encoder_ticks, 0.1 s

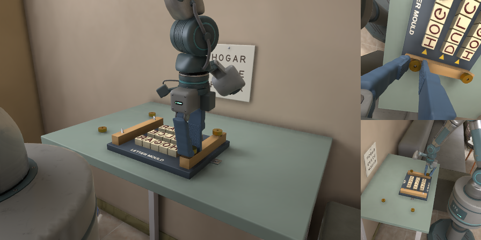R joints 69 24 132 5 20 62, 186 -379 56, 5 -5 -100, 70 -71 7, 26. Torso joints 151. Base. Camera -348 -220 311, 92 -22 -32, -22 -97 2
2830,2323,3547,2104,2280,2757,26,151,0,0,2048

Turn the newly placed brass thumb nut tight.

2828,2323,3547,2088,2278,2855,15,151,0,0,2048
